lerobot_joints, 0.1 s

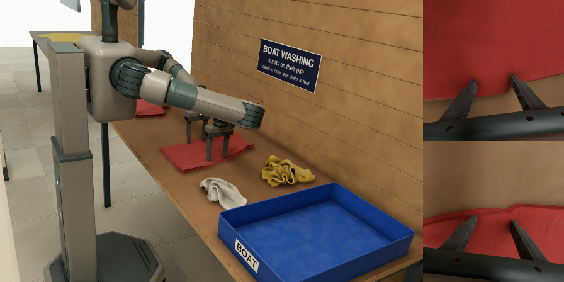R joints 76 30 -100 109 -108 78 -8, 526 -105 821, 0 0 -100, -100 0 0, 75. L joints 79 30 -104 110 73 -75 -7, 526 111 821, 1 0 -100, -100 0 -1, 75. Torso joints 742. Base. Camera -348 -1490 1611, 47 79 -40, 87 -49 8
{"right_j1.pos": 75.9, "right_j2.pos": 30.1, "right_j3.pos": -99.6, "right_j4.pos": 109.2, "right_j5.pos": -107.6, "right_j6.pos": 78.4, "right_j7.pos": -8.0, "right_grip.pos": 59, "left_j1.pos": 79.1, "left_j2.pos": 30.1, "left_j3.pos": -103.9, "left_j4.pos": 109.9, "left_j5.pos": 73.1, "left_j6.pos": -75.4, "left_j7.pos": -6.9, "left_grip.pos": 58, "t1.pos": 741.7, "forward.pos": 0.0, "left.pos": 0.0, "turn_left.pos": 0.0}

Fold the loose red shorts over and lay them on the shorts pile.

{"right_j1.pos": 75.4, "right_j2.pos": 30.0, "right_j3.pos": -99.8, "right_j4.pos": 108.8, "right_j5.pos": -108.1, "right_j6.pos": 78.1, "right_j7.pos": -8.1, "right_grip.pos": 59, "left_j1.pos": 78.6, "left_j2.pos": 30.1, "left_j3.pos": -104.1, "left_j4.pos": 109.6, "left_j5.pos": 72.7, "left_j6.pos": -75.1, "left_j7.pos": -7.0, "left_grip.pos": 58, "t1.pos": 741.6, "forward.pos": 0.0, "left.pos": -0.1, "turn_left.pos": 0.0}
